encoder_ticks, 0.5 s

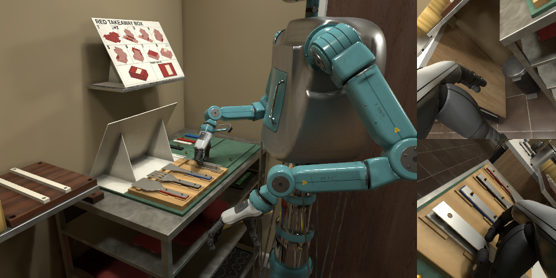R joints -1 25 -15 100 50 -63 -49, 363 -189 909, 4 0 -100, 50 87 2, 6, tips 18 31 106, 18 61 108, 7 44 67. L joints -34 29 2 118 15 -44 17, 270 330 904, 0 0 -100, -100 0 0, 96, tips 15 12 123, 21 -106 124, 4 -106 125. Torso joints 500. Base. Camera 347 1008 1432, -1 -95 -32, -100 1 0
2041,2327,1881,3186,2613,1332,1486,6,18,31,106,18,61,108,7,44,67,1656,2383,2071,3395,2217,1542,2242,96,15,12,123,21,-106,124,4,-106,125,500,0,0,2048

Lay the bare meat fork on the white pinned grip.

2040,2326,1879,3178,2613,1340,1480,4,18,32,105,19,58,106,7,44,67,1656,2383,2071,3395,2217,1542,2242,96,15,12,123,21,-106,124,4,-106,125,500,0,0,2048
